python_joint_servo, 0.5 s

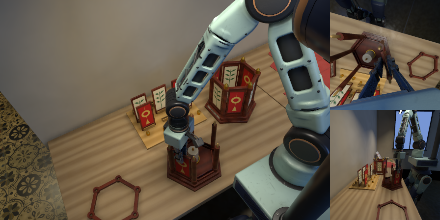R joints -18 24 27 132 -22 28 32, 293 233 188, 0 0 -100, -50 87 0, 15. Torso joints 430. Base. Camera -135 446 984, 61 -25 -75, -48 -87 -10
arm.servo_j([-0.307, 0.419, 0.463, 2.304, -0.390, 0.489, 0.562])
arm.gripper.move(0.015)
torso.move(0.430)
base.move(0.000, 0.000, 0.000)

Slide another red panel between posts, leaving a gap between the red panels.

arm.servo_j([-0.290, 0.396, 0.482, 2.303, -0.367, 0.511, 0.542])
arm.gripper.move(0.032)
